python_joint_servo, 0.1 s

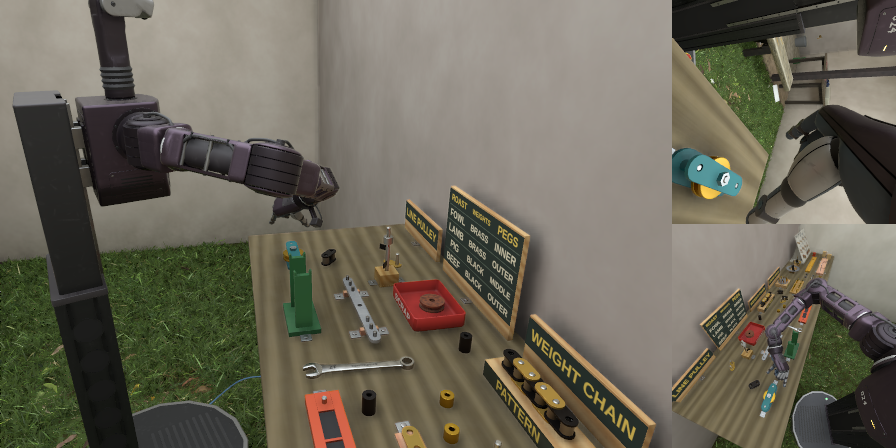R joints 89 66 -111 111 -40 52 39, 387 -136 141, 37 53 -77, -80 60 3, 57, tips 13 -8 104, 12 86 105, 5 36 62, -8 33 55, -18 32 49. Torso joints 731. Base. Camera -107 -1163 593, 49 79 -37, 85 -53 0
arm.servo_j([1.551, 1.159, -1.942, 1.943, -0.694, 0.902, 0.682])
arm.gripper.move(0.057)
arm.move_thumb(0.013, -0.008, 0.104)
arm.move_index(0.012, 0.086, 0.105)
arm.move_middle(0.005, 0.036, 0.062)
arm.move_ring(-0.008, 0.033, 0.055)
arm.move_little(-0.018, 0.032, 0.049)
torso.move(0.731)
base.move(0.000, 0.000, 0.000)

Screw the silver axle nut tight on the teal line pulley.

finish()
